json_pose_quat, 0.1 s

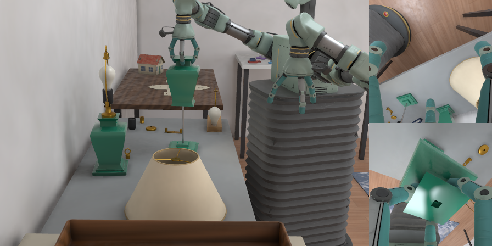R 536 -34 1101, -2 -5 -100, -35 -93 5, 50, tips 0 -24 144, 33 18 146, -33 18 146. L 290 437 1037, 0 0 -100, 22 97 0, 142, tips 0 82 147, 71 -41 147, -71 -41 147. Base. Camera 1015 1737 1421, -25 -92 -30, -97 26 1
{"right": {"position": [0.536, -0.034, 1.101], "rotation": [0.026, 0.983, -0.180, -0.005], "gripper": 0.050, "thumb": [0.000, -0.024, 0.144], "index": [0.033, 0.018, 0.146], "middle": [-0.033, 0.018, 0.146]}, "left": {"position": [0.290, 0.437, 1.037], "rotation": [0.000, 0.113, 0.994, 0.000], "gripper": 0.142, "thumb": [0.000, 0.082, 0.147], "index": [0.071, -0.041, 0.147], "middle": [-0.071, -0.041, 0.147]}, "base": [0.000, 0.000, 0.000]}

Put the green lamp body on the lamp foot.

{"right": {"position": [0.535, -0.033, 1.047], "rotation": [0.026, 0.983, -0.180, -0.006], "gripper": 0.035, "thumb": [0.000, -0.013, 0.140], "index": [-0.014, 0.005, 0.119], "middle": [0.014, 0.005, 0.119]}, "left": {"position": [0.289, 0.437, 1.037]}}
